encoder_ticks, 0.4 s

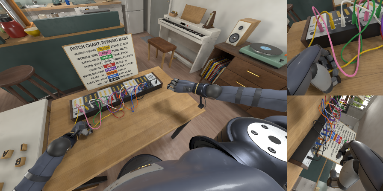R joints 78 102 -110 123 -138 -15 132, 462 -373 173, 93 -10 -34, 11 99 2, 19, tips 17 23 107, 17 71 108, 6 43 75, -10 40 66, -22 39 59. L joints -1 45 -28 122 15 -57 71, 448 195 -4, 11 -39 -91, -96 -27 0, 0, tips 18 -37 107, 20 -51 109, 6 -44 75, -10 -40 66, -21 -39 59. Torso joints 659. Base. Camera 120 -29 604, 58 -24 -78, -38 -93 0
2936,3210,792,3444,475,1877,3550,19,17,23,107,17,71,108,6,43,75,-10,40,66,-22,39,59,2034,2563,1729,3441,2222,1395,2859,0,18,-37,107,20,-51,109,6,-44,75,-10,-40,66,-21,-39,59,659,0,0,2048

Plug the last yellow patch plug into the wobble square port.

2935,3209,793,3443,475,1877,3550,20,17,22,107,17,71,108,6,43,74,-10,40,66,-21,39,59,2016,2641,1749,3446,2303,1460,2822,1,20,-53,98,23,-36,98,6,-44,72,-10,-40,63,-21,-39,57,659,0,0,2048
